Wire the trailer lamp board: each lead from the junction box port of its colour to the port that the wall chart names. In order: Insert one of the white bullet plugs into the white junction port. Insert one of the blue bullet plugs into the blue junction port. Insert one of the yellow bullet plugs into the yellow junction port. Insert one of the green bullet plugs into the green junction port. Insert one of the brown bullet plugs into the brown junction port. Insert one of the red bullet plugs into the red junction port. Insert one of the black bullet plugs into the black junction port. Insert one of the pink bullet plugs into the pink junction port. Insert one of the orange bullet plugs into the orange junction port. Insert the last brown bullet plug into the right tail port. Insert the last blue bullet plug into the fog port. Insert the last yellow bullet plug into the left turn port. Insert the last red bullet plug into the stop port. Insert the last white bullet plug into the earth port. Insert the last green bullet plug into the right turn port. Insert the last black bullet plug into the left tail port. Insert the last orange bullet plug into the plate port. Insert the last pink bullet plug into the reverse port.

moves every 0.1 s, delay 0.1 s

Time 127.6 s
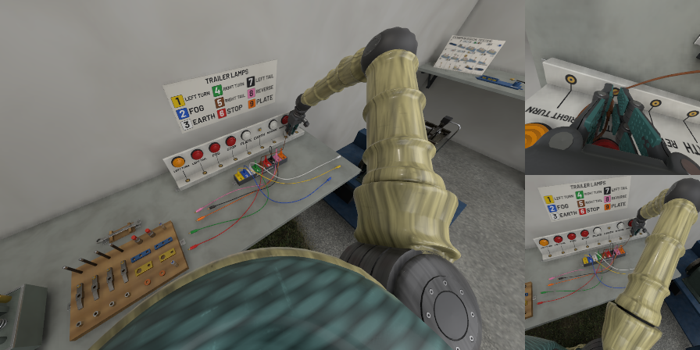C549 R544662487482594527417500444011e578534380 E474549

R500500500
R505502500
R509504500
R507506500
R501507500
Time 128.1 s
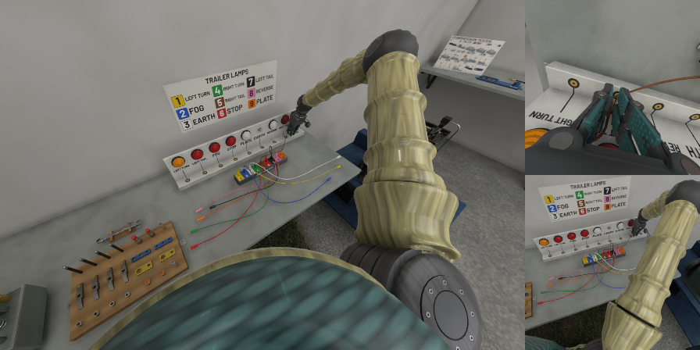C549 R547664487482594527417500444011e580535380 E474549

R494505497
R488502495
R489499496
R493499498
R497501499
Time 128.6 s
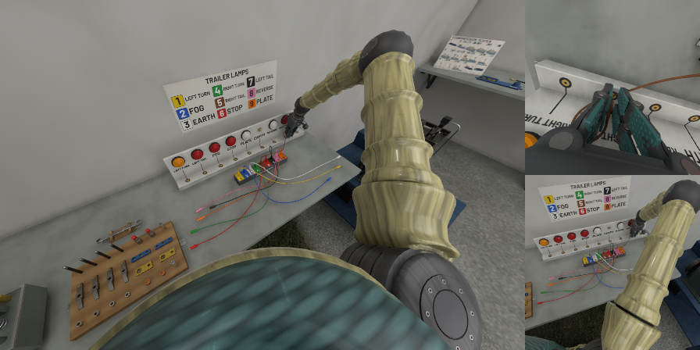C549 R543665486482594527417500444011e578536381 E474549

R499502499
R500504499
R500505499
R500507499
R500509498
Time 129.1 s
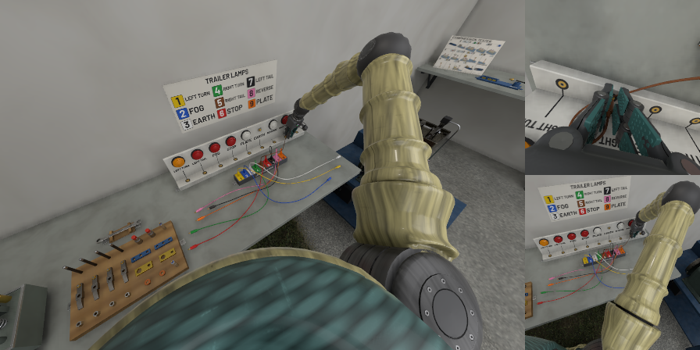C549 R543668486482594528417500444011e577537381 E474549

R500510498
R500511498
R500511499
R500511499
hold
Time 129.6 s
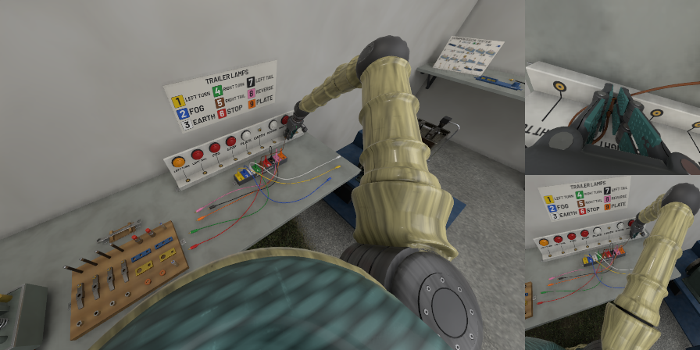C549 R543670487481594529417501444011e577538382 E474549

hold
R501509498
hold
hold
R500505498
R500501498498500498511
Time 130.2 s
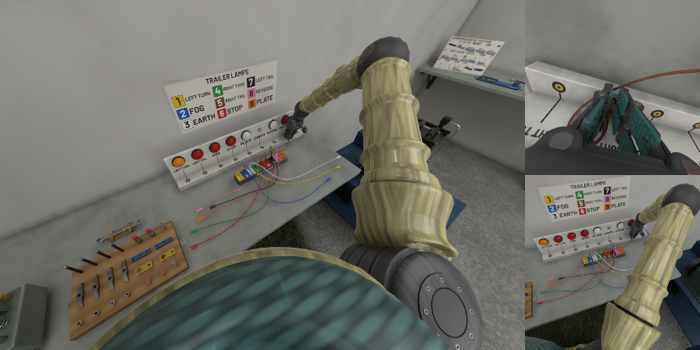C549 R543670487481594529417501444011e578539382 E474549

R500500498
hold
hold
R500498500
R501495499
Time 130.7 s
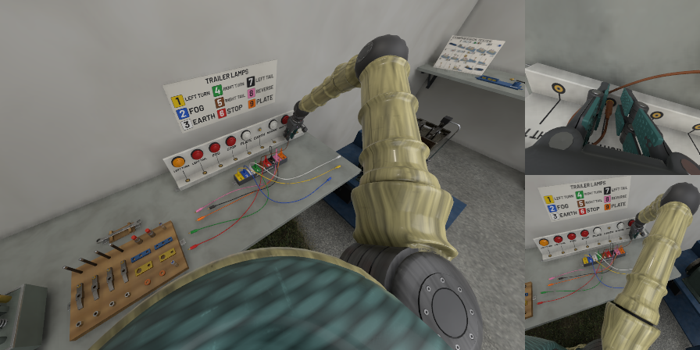C549 R543670486482594528417501444022e576538382 E474549

R502489496
R503478492500499499500
R504467490500497496500
R506456487500494491500
R506450484500492486540
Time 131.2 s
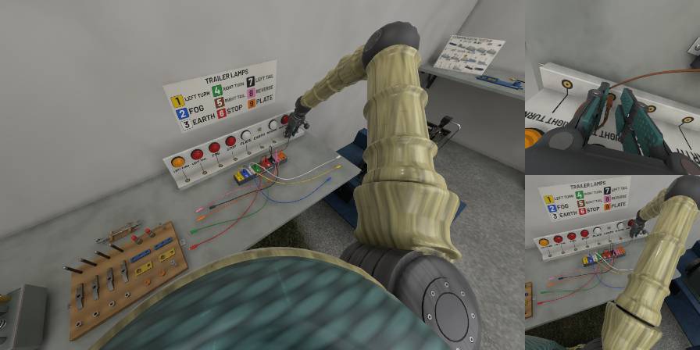C549 R545661483484595528418503443022e577530378 E474549

R506452481499490481500
R506459478498488477500
R509473473497488475500e442463485
R512487469496489474500e437473487
R515499465495489473500e431484490
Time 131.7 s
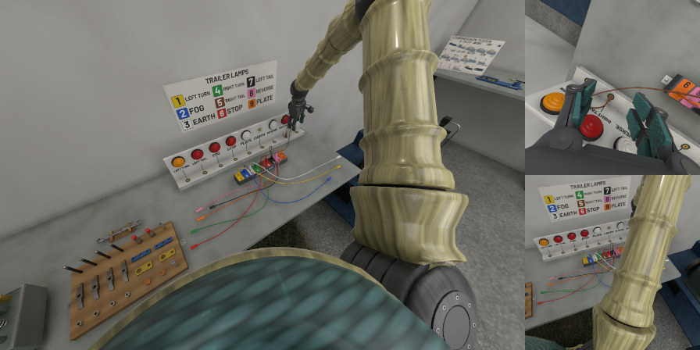C549 R549639472513596526436528428062e557504370 E474549

R515506462494489473500
R515510460493489473500
R516511459493488474500
R517512458493488474500
R518512458494487474500e416528487
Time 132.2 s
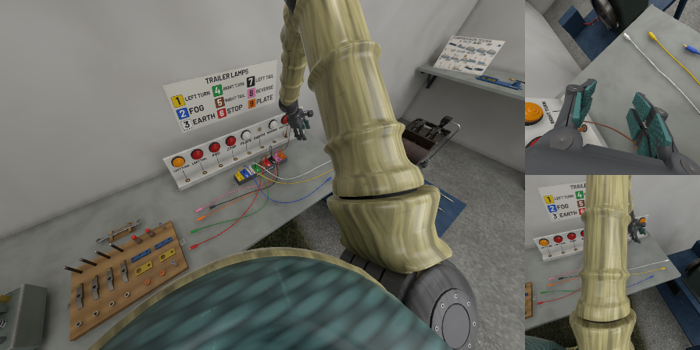C549 R558642452551583523471542414062e518501364 E474549

R519513457494486475500e427532487
R520513455493486476500e440533489
R522514454492485477500e450535491
R523514452492483478500e458537493
R524514451491482479500e457544492
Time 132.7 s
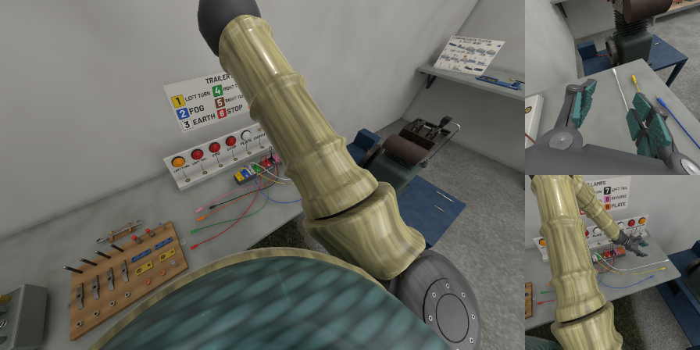C549 R569649428576557532514535407062e482517358 E474549

R526514450491482480500e472541499
R527517455491482482500e508526518
R526521463492481486500e525523528
R521525476494482490500e520533526
R515525486495484492500
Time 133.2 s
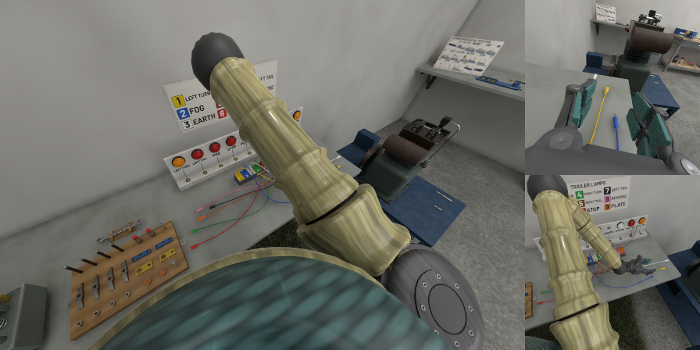C549 R583657404577536553553509416062e476535362 E474549

R508518494497488495500
R505512498498493498500
R503507500499497499500
R501502500
hold
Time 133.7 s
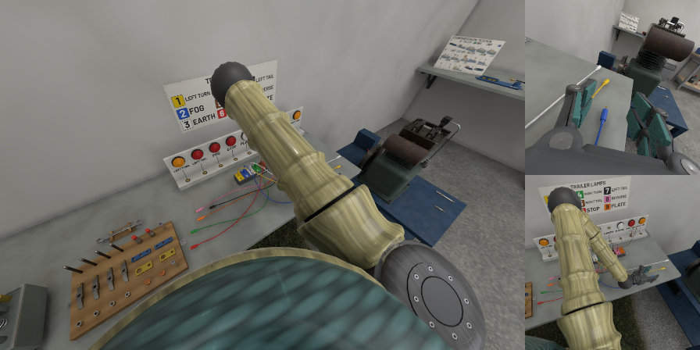C549 R587667401569533565569499427062e480549369 E474549

hold
hold
hold
hold
hold
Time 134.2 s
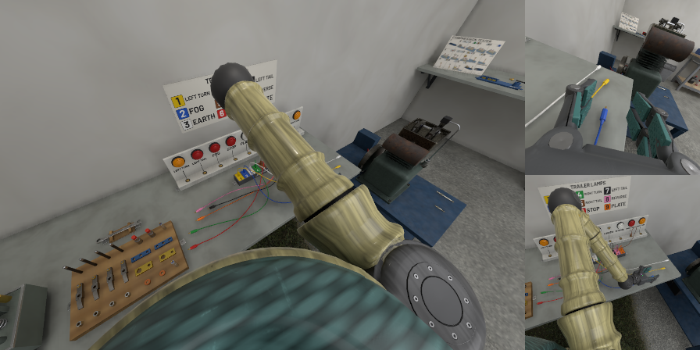C549 R588667401569533565569499427062e480549369 E474549

R501503501500501500460
R501508503500501500460
R501514504500502500460
R502518505501503500466
R502517503
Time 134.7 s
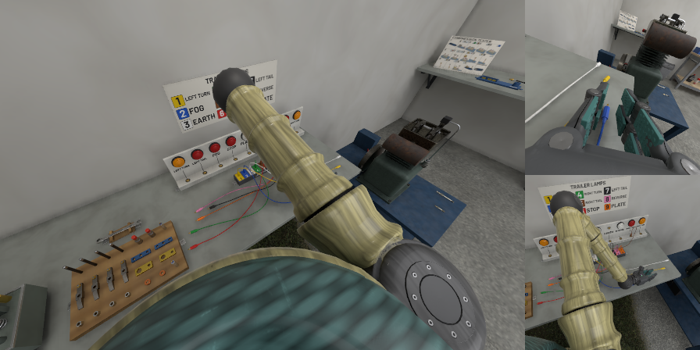C549 R588671402570533563567499426022e481552370 E474549

R501514501500501500500
R500509500
R500505500
hold
hold
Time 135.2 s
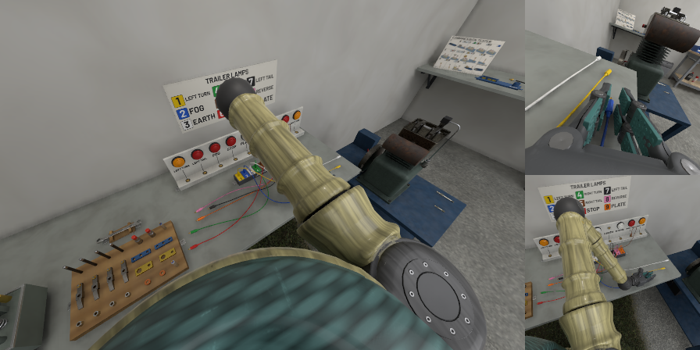C549 R589677403571532562566499425017e482559372 E474549

hold
hold
hold
R500501500500500500483
hold
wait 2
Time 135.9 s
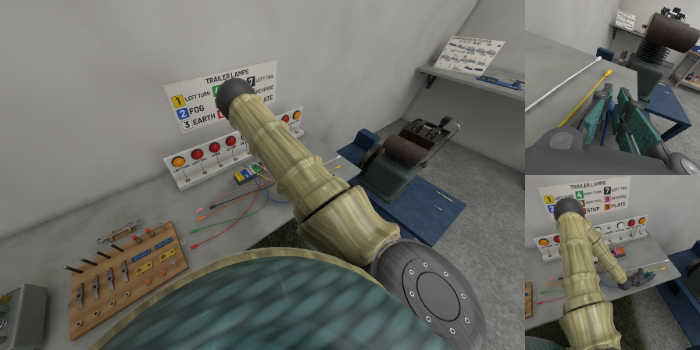C549 R589677403571532562566500425011e482559372 E474549

R500498499
R499495498
R494487498500501501500
R487479499502502502500
R477473500504504504500
R467468503506506507500
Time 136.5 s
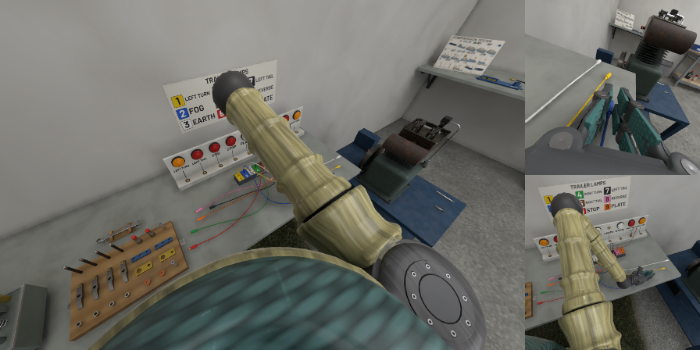C549 R587673402571533562565501424011e480552369 E474549

R458465506508508509500
R452465506509509511500
R450466507510510513500
R449466508510510515500
R450468508510510516500e515440475
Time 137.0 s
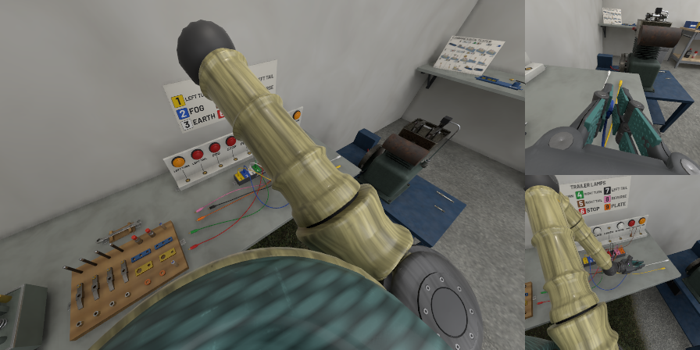C549 R563654405574537556551525417011e471525354 E474549

R450472507509510517500e532440483
R450478507507509519500e538447488
R447485506506509521500e536456490
R443490505505510523500e533465492
R443495504503510524500e531472495
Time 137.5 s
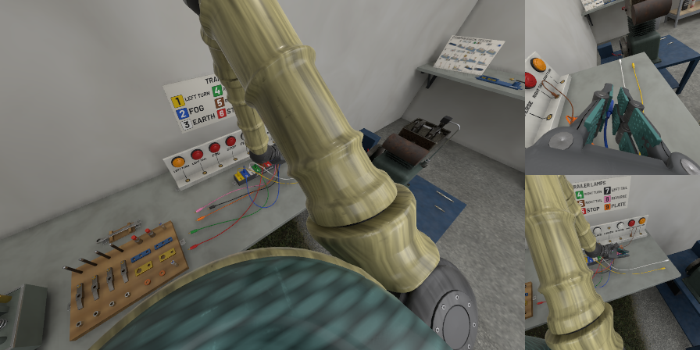C549 R535640408568553550522550416011e484496343 E474549

R443497505502510525500e533477499
R444498505501509525500e535482503
R445499504500509525500e536487506
R444499504500510526500e535491509
R444500504499510525500e532496512
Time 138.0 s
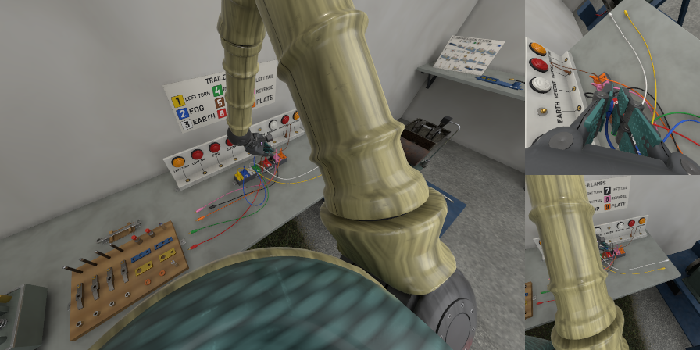C549 R504638410546578542482555418011e501485343 E474549

R445500504498510524500e529500513
R445501504498510524500e526503514
R444501504498509524500e521506515
R445503504498509523500e516510516
R449507504497510521500e510514518
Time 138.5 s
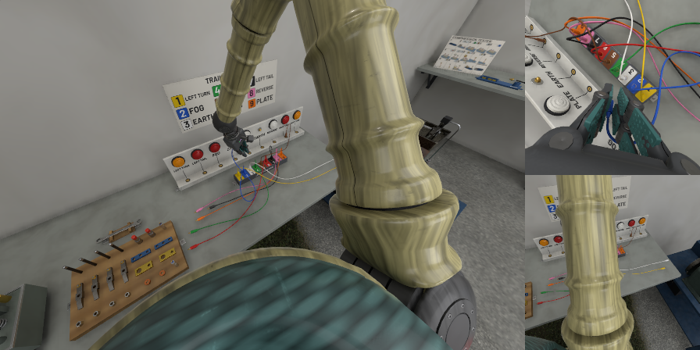C549 R474638412515593534447537424011e514485349 E474549

R455514507496511520500e504519519
R462522510496512518500e498524520
R470529511496512516500e493528520
R479534512497511513500e489529519
R487534511498509509500
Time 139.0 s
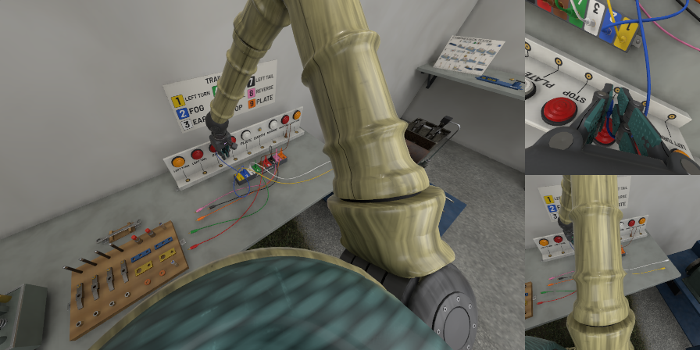C549 R451647417489595528424510436011e514496359 E474549

R492530508498506506500
R495523505499503503500
R498515503
R499508500
R500502500500501500500
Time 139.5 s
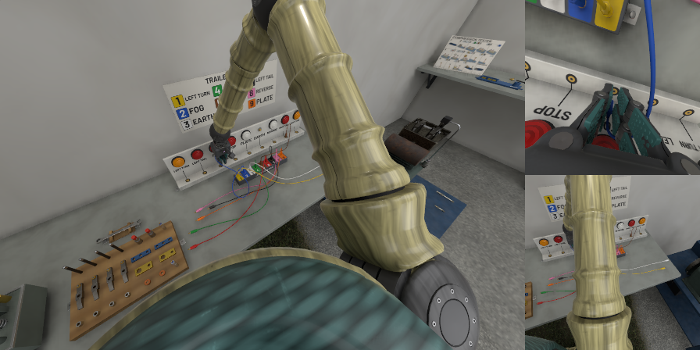C549 R446660421482595527417501444011e508507365 E474549

hold
hold
hold
hold
hold
hold
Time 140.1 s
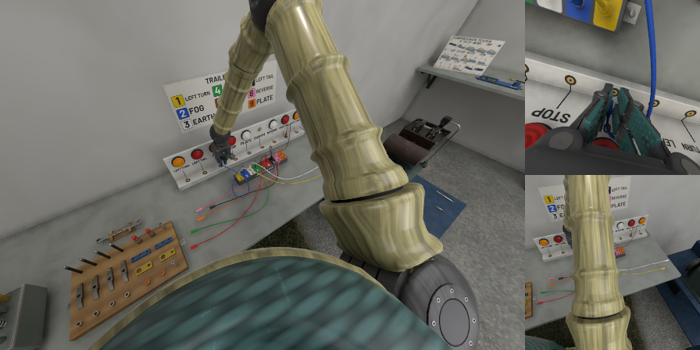C549 R446662421482595527417500444011e508507365 E474549

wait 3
R497505499501500500500
R495510499
R495511499
R498509499
R501508499
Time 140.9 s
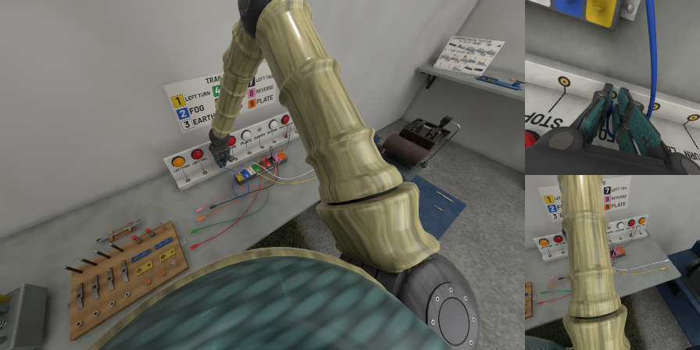C549 R445666421482594528417501444011e503509364 E474549

R501507499
R500507499
R500509499500500499500
R500511499
R500512498
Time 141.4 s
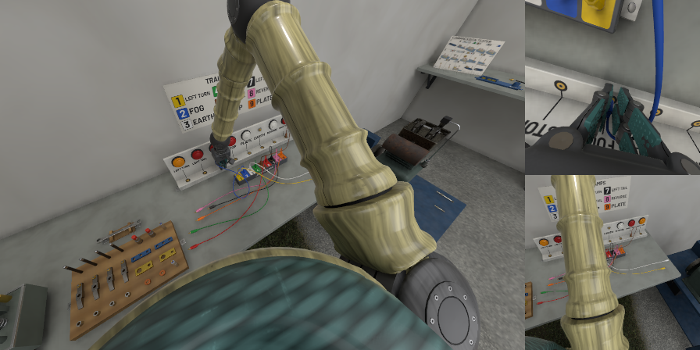C549 R444669421482594529417501444011e498511363 E474549

R500513498
R500512499
hold
R501510498
hold
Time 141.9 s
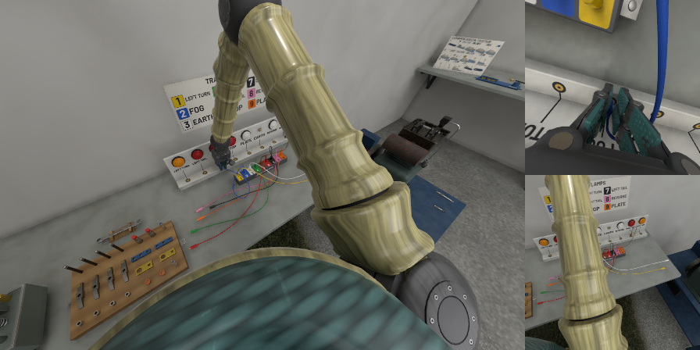C549 R444670421482594530417502444011e494512362 E474549

hold
R500505498
R500501498498500498511
R500500498498500499500
hold
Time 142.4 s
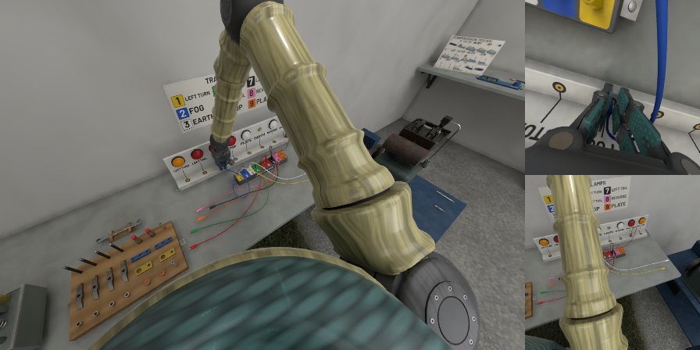C549 R445670420483594529417502444017e495511361 E474549

hold
R501499500
R501495499
R502490497
R505480494500499499500e512483495
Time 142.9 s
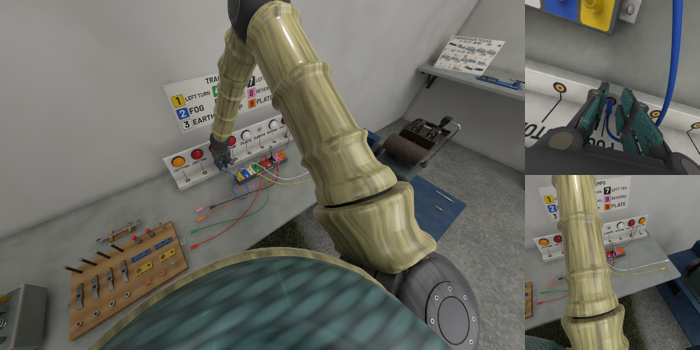C549 R445668420483594528417501444022e498511363 E474549

R509470492501498498500e516475491
R513461490503495497500e517466484
R517455490505492495500e518462479
R524454492506490491500e519462476
R531459495506489489500e518465476
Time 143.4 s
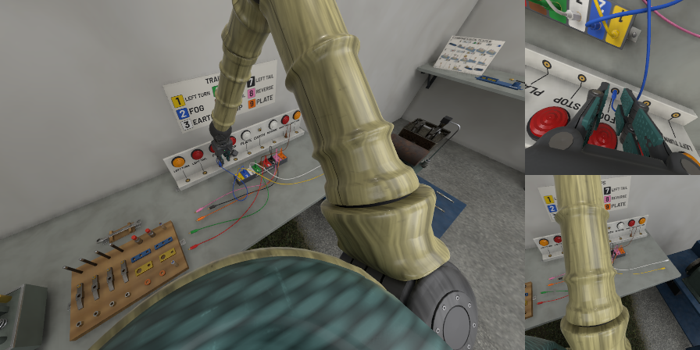C549 R452649415486594532423510437022e505496356 E474549

R538470499505489487500
R545481502505490485500
R550492504504491483500
R554499505503492482500e497494492
R556502505502492481500e494498495
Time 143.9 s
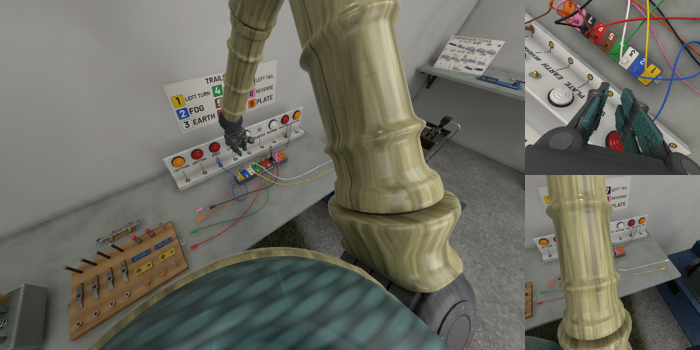C549 R476637415504592539442534426022e510482344 E474549

R557502506502492481500e489500495
R556502506502492480500e485502496
R555503506501493480500e482506498
R556503506500493480500e480509499
R556504506500493480500e480511501
